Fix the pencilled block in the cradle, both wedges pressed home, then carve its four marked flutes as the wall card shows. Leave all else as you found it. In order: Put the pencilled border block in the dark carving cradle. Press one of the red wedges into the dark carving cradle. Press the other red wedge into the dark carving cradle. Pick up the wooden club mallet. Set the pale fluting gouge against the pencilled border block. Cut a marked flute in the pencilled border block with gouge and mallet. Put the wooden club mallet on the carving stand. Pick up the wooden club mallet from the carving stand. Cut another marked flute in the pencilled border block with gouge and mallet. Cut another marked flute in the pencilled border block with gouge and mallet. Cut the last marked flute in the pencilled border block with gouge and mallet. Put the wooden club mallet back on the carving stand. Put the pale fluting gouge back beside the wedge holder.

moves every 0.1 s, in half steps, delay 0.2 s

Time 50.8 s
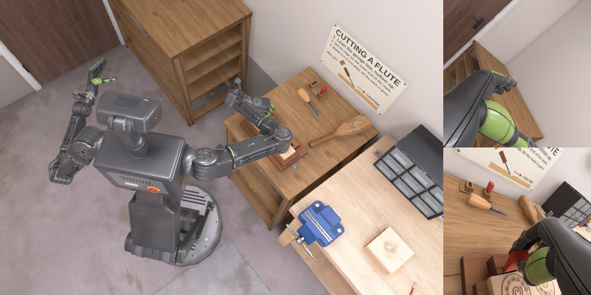C565 R542835454531595507595469503001t500543619i521555624m504564628r488549619l472556609e548784389 L363798487584495554554510417096t515512623i521394624m504394625r487393622l472396602e318826371

R509510488519500515500
R509512486519500515500
R508514489516500512500
R506516490512500509500
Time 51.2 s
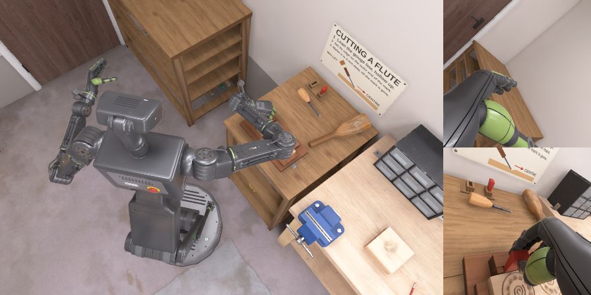C565 R543837452523596518597476500001t500543619i521555624m504564628r488549619l472556609e551784382 L363798487584495554554510417096t515512623i521394624m504394625r487393622l472396602e318826371

R503518494
R503516496
R499516498
R499514498
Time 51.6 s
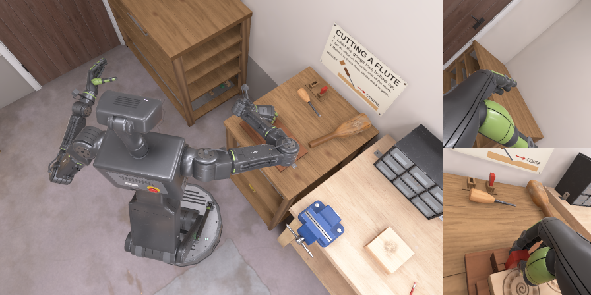C565 R544841451516595526599484498001t500543619i521555624m504564628r488549619l472556609e553784376 L363798487584495554554510417096t515512623i521394624m504394625r487393622l472396602e318826371

R499520498
R501524497
R501524497
Rt521537476i498477488m501478490r501499500
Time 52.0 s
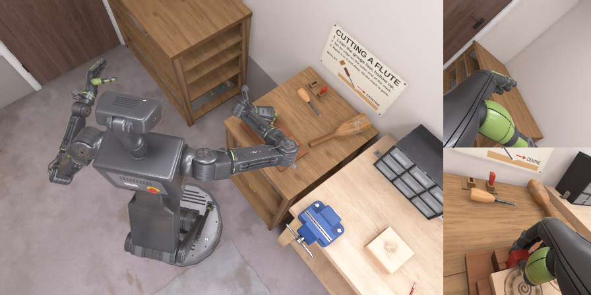C565 R544842451517595527598483498001t500544619i521555624m504565628r488550620l472556609e553785376 L362798487584495554554510417096t515512623i521394624m504394625r487393622l472396602e318826371

hold
hold
R502512499
R502502499
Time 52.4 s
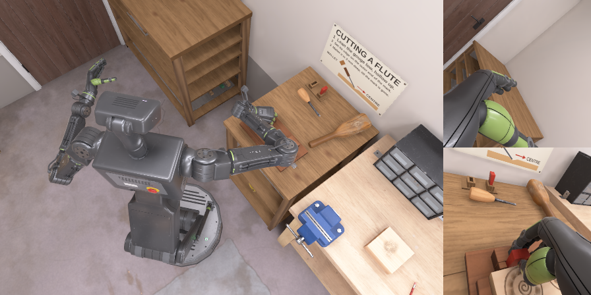C565 R544843451517595527598483498000t500545618i523556624m507565628r488550620l472556609e553785377 L362798487584495554554510417096t515512623i521394624m504394625r487393622l472396602e318826371

R502494499
R502488499
R502488499
R502488499
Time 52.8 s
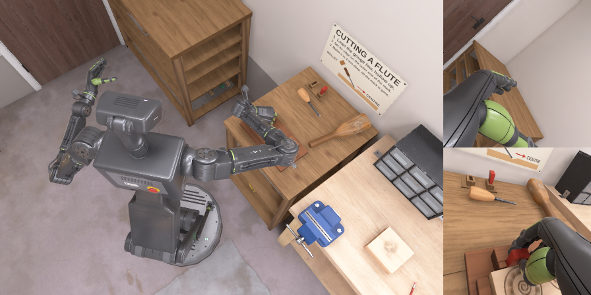C565 R544843451517595526599483498000t500545618i523556625m508565628r489550620l472556609e553785377 L362798487584495554554510417096t515512623i521394624m504394625r487393622l472396602e318826371

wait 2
R502494499
R502498499t516529485i497482491m498482492
R503498496t506511497i499494498m499494498r499500500
R504498495t500499500i500501500m500501500r500501500l500501500
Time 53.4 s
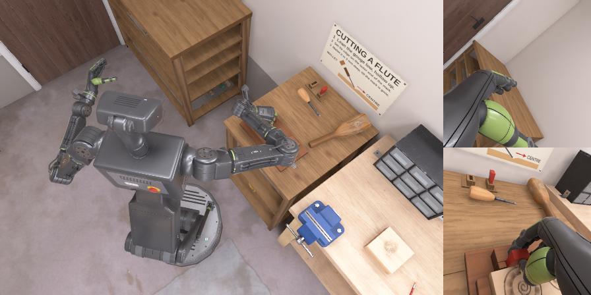C565 R544843451516595526599484498000t500545618i523556624m508565628r489550620l472556609e553785376 L363798487584495554554510417096t515512623i521394624m504394625r487393622l472396602e318826370

Rt500497500i500503500m500503500r500504500l500504500
Rt501496500i500505500m501505500r500506500l500506500
R503500496t508482503i500515500m499511498r499521502l500512500
Rt513479505i499512501m497505498r500518501
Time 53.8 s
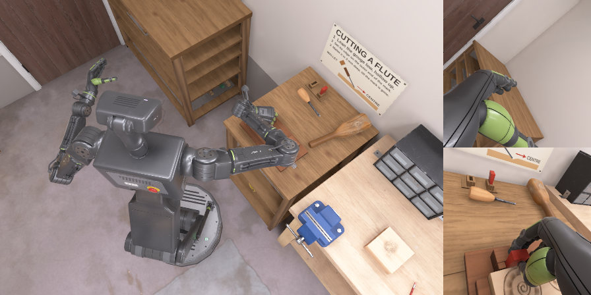C565 R544843451516595526599483498005t499542619i523558625m508566628r488551620l472558609e553785376 L362798487584495554554510417096t515512623i521394624m504394625r487393622l472396602e318826370

Rt512484504m497501498l500510500
Rt507495502i499502500m498498499r500504500
R497496499t503500501m499498499
R499490498t502501501i499500500
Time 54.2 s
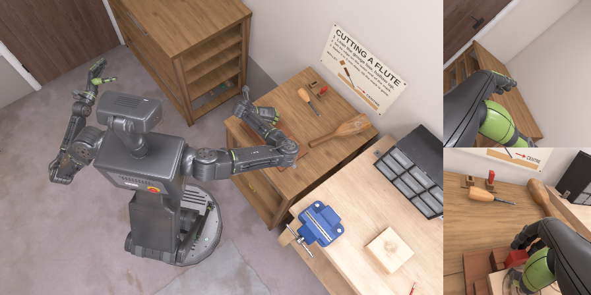C565 R545843450516595526599483498035t511522623i522571626m506573626r488570621l472570609e553785376 L363798487584495554554510417096t515512623i521394624m504394625r487393622l472396602e318826371

R499482498m499499500
R504470498
R509460500t500502500r500498500l500498500e508476493
R525452505t501508498i500496499m500498499e509472488
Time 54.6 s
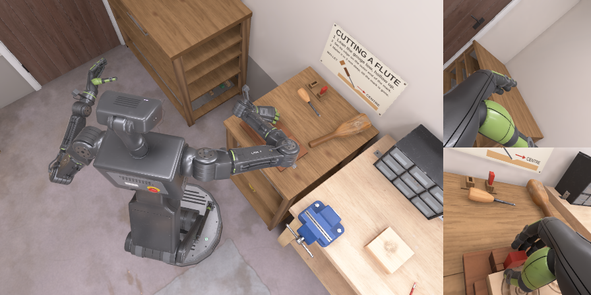C565 R545841450516595526599483498034t515522625i521571625m504571625r488572621l472574609e553784375 L363798487584495554554510417096t515512623i521394624m504394625r487393622l472396602e318826371

R541448509t501515497i500493499m500496499r500494500l500494500
R556452511t501500500i500499500m500499500r500500501l500499500
R560460511t500494502r500501500l500501500
R546472509501500502500t499492502
